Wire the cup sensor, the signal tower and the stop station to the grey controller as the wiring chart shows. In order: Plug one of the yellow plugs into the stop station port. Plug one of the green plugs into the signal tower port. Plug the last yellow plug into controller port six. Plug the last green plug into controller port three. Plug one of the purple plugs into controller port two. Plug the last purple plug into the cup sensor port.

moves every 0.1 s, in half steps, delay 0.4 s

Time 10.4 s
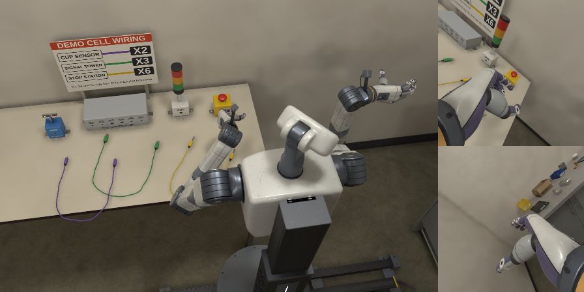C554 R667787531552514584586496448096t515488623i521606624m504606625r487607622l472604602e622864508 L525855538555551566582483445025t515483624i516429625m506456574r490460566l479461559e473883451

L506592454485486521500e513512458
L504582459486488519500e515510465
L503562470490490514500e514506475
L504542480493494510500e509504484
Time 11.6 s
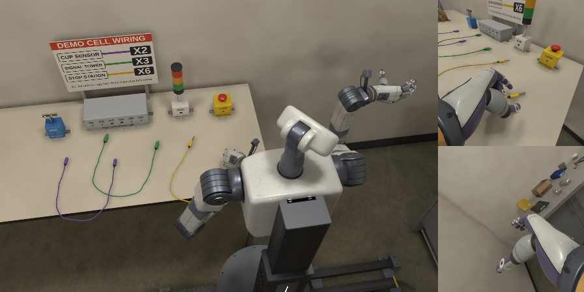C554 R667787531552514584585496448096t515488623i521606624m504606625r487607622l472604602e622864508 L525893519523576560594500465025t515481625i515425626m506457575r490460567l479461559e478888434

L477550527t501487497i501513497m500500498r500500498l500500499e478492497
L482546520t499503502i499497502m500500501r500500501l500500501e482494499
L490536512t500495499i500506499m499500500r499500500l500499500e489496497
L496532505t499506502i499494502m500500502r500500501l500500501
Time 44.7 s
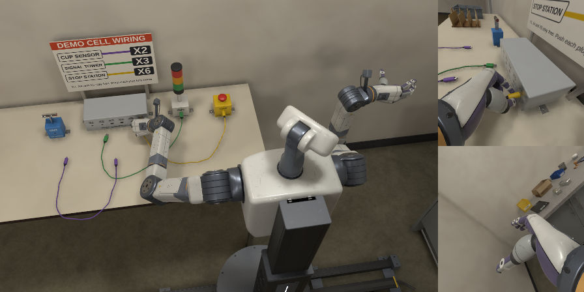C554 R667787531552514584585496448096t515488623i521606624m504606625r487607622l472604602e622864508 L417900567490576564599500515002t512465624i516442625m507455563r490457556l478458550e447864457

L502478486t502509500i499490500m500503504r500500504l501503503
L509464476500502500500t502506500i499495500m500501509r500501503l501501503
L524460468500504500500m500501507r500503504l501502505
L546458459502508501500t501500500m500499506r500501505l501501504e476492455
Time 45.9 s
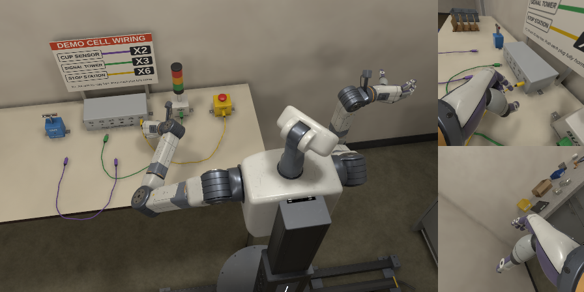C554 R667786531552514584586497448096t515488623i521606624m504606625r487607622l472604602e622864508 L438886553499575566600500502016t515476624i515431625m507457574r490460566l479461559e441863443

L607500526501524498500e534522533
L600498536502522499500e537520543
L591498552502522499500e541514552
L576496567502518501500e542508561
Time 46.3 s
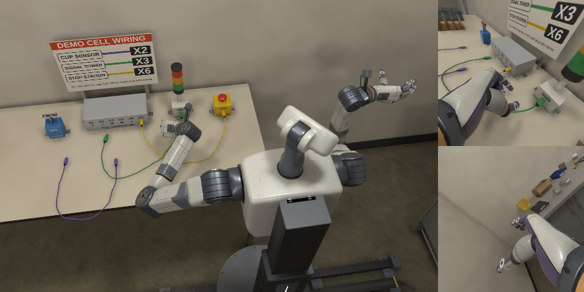C554 R667786531552514584585496448096t515488623i521606624m504606625r487607622l472604602e622864508 L461885555510574566599500485016t515476624i515431625m507457574r490460566l479461560e446867447

L561496575502516501500e541500565
L546496568500512500500e535496557
L533496552501508498500e527496543
L518496530501504498500
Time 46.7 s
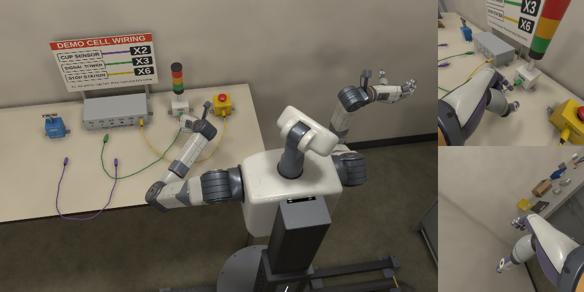C554 R667786531552514584585496448096t515488623i521606624m504606625r487607622l472604602e622864508 L481885564521574564595500470016t515476624i515431625m507457574r490460566l479461560e455870458

hold
hold
hold
hold
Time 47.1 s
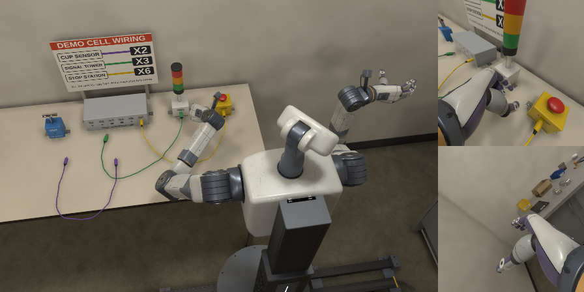C554 R667787531552514584585496448096t515488623i521606624m504606625r487607622l472604602e622864508 L491884576526573563593499463016t515476624i515431625m507457574r490460566l479461560e461870467

hold
B500506503
B500517508
B500529513
B501540518
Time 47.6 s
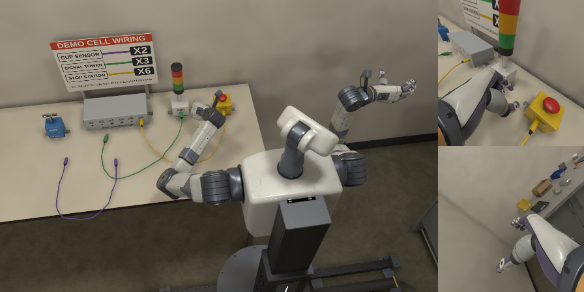C554 R667787531552514584586496448096t515488623i521606624m504606625r487607622l472604602e622864508 L491884577526573563593499463016t515476624i515431625m507457574r490460566l479461560e461869467

B502549523
L498502501 B502556527
B504561529
B506565530
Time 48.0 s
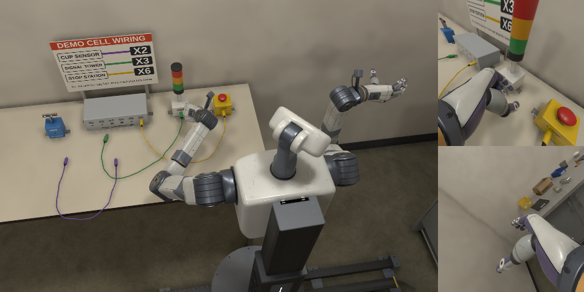C554 R652787533548514586587497452096t515488623i521606624m504606625r487607622l472604602e607864508 L474884573523573564594500466016t515476624i515431625m507457574r490460566l479461560e448870462

B507565530
B508562529
B509557527
B509551524
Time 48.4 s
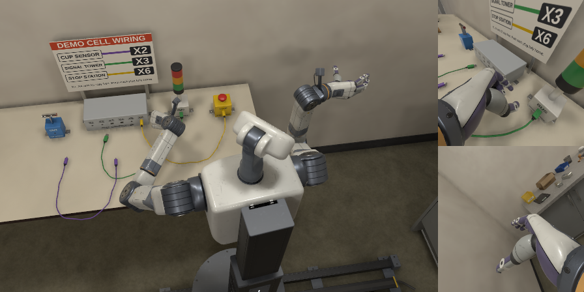C554 R615787538541514590591497459096t515488623i521606624m504606625r487607622l472604602e573864509 L435884562518573566597499474016t515476624i515431625m507457574r490460566l479461560e418869449

B508542520
B507532516
B505522511
B503511505
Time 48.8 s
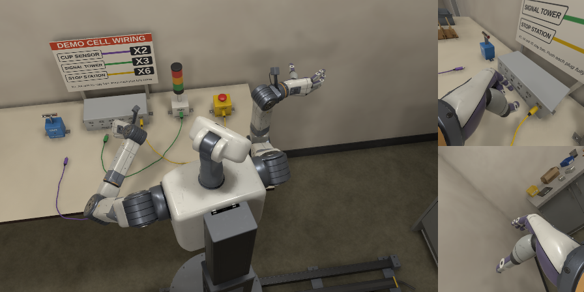C554 R578786541533514593594496467096t515488623i521606624m504606625r487607622l472604602e539864509 L397884550513573567598499482016t515476624i515431625m507457574r490460566l479461560e390869436

hold
hold
hold
hold
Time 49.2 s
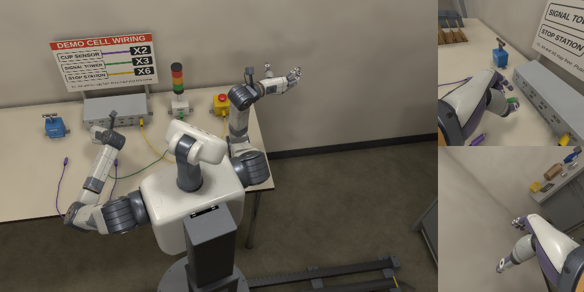C554 R562786542530514594595496470096t515488623i521606624m504606625r487607622l472604602e525864509 L381884545511573567599499486016t515476624i515431625m507457574r490460566l479461560e378869431

hold
hold
hold
L497516503t500499500
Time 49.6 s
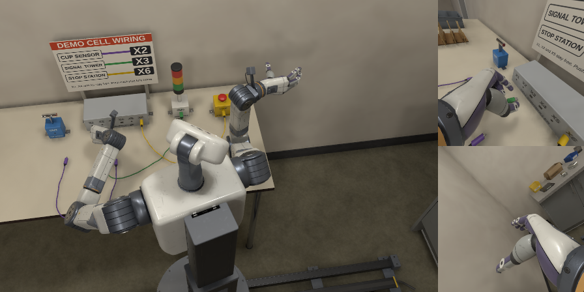C554 R564787542530514594595497470096t515488623i521606624m504606625r487607622l472604602e525864509 L382884545510573567599499486016t515476624i515431625m507457574r490460566l479461560e379870431

L489536507t500496499i500504499m500499499r500500499l500500499
L484556510t501500500i500501500m500499500r500499500l501500500
L482564511t500501500r500500501
L480566511r500500501e509508498
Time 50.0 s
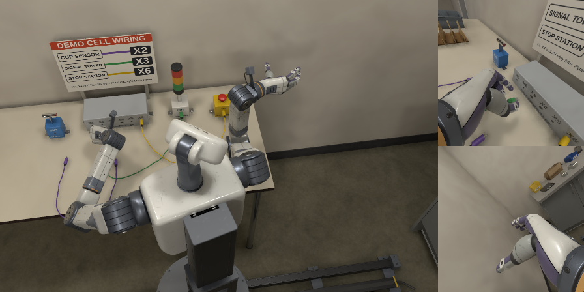C554 R564787542530514594595497470096t515488623i521606624m504606625r487607622l472604602e525864509 L381885545510573567599499486016t515475624i515431625m507457574r490460566l479461560e379870431

L482564511501498502500e508506500
L487552509
L493542504
L498532501
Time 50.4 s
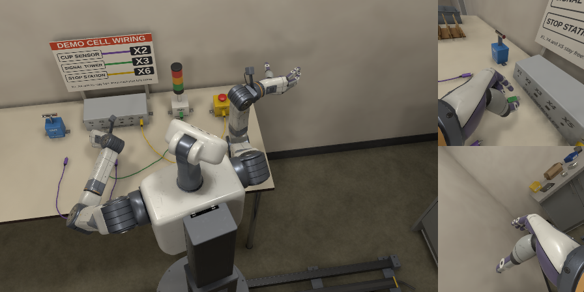C554 R563787542530514594595496470096t515488623i521606624m504606625r487607622l472604602e525864509 L378897547510573567599499486016t515475624i515432625m507456574r490460566l479461560e381872430

L500526500
L500516500
hold
hold
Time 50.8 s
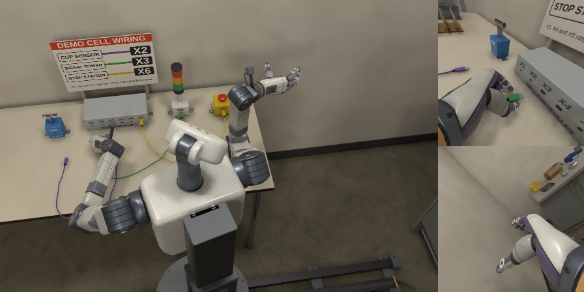C554 R563787542530514594595496470096t515488623i521606624m504606625r487607622l472604602e525864509 L376907549509573568599500486016t515475624i515432625m507456574r490460566l479461560e383873431

Lt499500501
hold
L498504499t499496500i500504500
L498506499t499495500
Lt499494500i500505500
L498504501i500505500
L500502500t498495500i500505500
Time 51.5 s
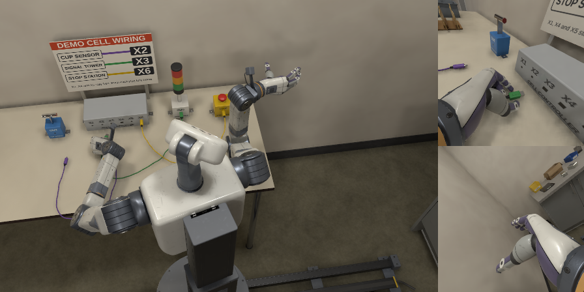C554 R563787542530514594595497470096t515488623i521606624m504606625r487607622l472604602e525864509 L376908549509573568599500486015t516474625i515432625m507456574r490460566l479461560e384874430

L500502500t498495500i500506500
Lt498494500i500506500
Lt499493498i501507498r500500499
L500496500t501480492i504519492m500500497r500500497l500500498
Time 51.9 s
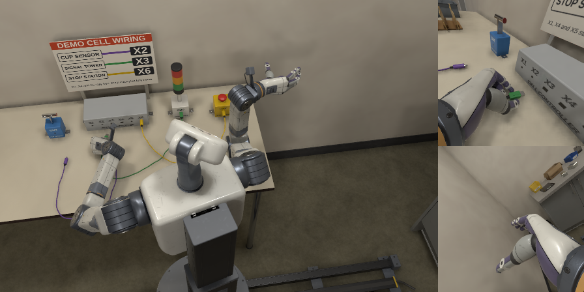C554 R563787542530514594595497470096t515488623i521606624m504606625r487607622l472604602e525864509 L376908549509573568599500486007t517469625i516438626m507456574r490460566l479461560e384874430

L502482501t503469486i506529485l500500497
L504458501500498500500t503470486m500500497r500500497
L508438502500494500500t502479492i503521491m500500497r500500497l501500497e492488514
L513438504500490500500t501486495i503514495m500500497r500500497
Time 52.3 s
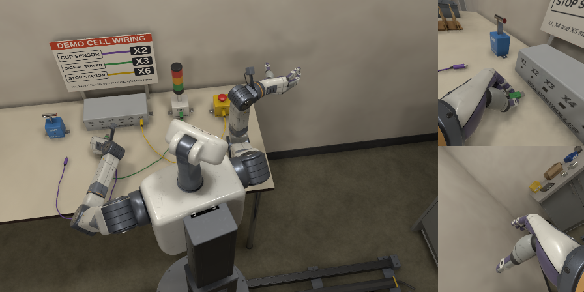C554 R563787542530514594595497470096t515488623i521606624m504606625r487607622l472604602e525864509 L376908549509573568599500487004t516467625i516441626m507456574r490460566l479461560e384874430

L519456506498484499500t501484494i501516493m500500497r500500497l501499498
L526484510496476499500t503486495i497515494m500500497r500500497l500500498
L532512512496470499500t504484494i500517493m500500497l500500498
L532526512498472501500t505480493i502519492m500500497r500499497l500500498
